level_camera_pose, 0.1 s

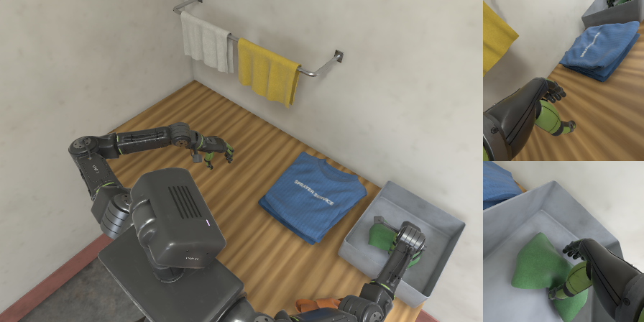R 554 1082 540, 1 100 2, 66 -2 75, 88, tips 15 -5 125, 21 98 125, 4 98 125, -13 98 122, -28 98 106. L -82 949 792, 8 100 3, -91 9 -40, 56, tips 15 -11 124, 21 -83 126, 4 -83 125, -12 -83 122, -28 -85 109. Base. Camera 1924, 0 76 65, 100 0 0
R638771385501600502566498575088t500500500i500500500m500500500r500500500l500500500 L479737448508600503409509460056t500500500i500500500m500500500r500500500l500500500 B500500500

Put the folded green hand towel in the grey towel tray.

R638767385501600502566498575089t500499500i500501500l500502499 Li500499500l500499500
